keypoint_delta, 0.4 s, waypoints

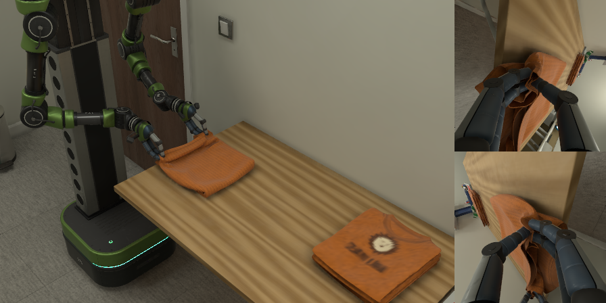R -266 1277 1785, 59 63 -51, -48 78 41, 0, tips 0 -8 146, 12 6 147, -12 6 147. L -99 1278 1944, 64 63 -45, 51 -78 -36, 0, tips 0 7 146, 12 -6 147, -12 -6 147. Base. Camera 2109, 0 58 82, 100 0 0

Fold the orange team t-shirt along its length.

R496509504501498500501498500t500530481i500476487m500476487 L496509504502497499502498499t500471482i500523487m500523488 B500500500
